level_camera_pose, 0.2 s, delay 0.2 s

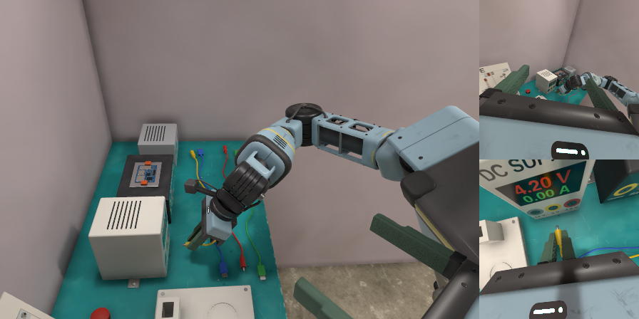R -75 636 514, -53 85 -4, -8 -1 100, 11. L 116 262 199, -65 7 75, 76 1 66, 110. Base. Camera 1469, 3 61 79, 100 -5 0
R481659379447585496492499600011 L529566300435507575576501566110 B500500500

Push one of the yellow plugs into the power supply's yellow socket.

R479659378448585496492500600000
